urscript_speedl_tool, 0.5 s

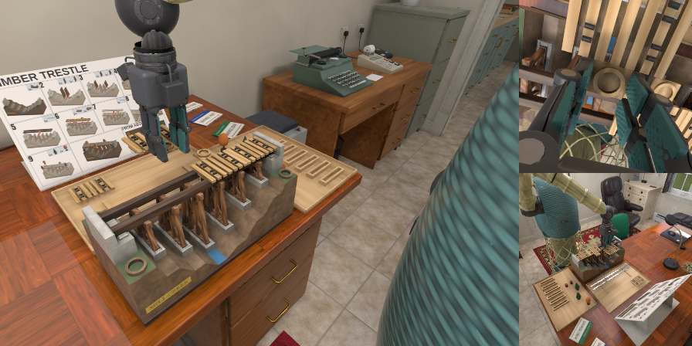R -160 287 486, -1 100 1, 69 0 72, 35. Base. Camera 525, 3 58 81, 100 -4 0

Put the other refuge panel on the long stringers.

speedl(in_tool([-0.193, -0.027, -0.031, 0.00, 0.00, 0.00]), a=5)
rq_move(198)
set_base([0.000, 0.000, 0.000])
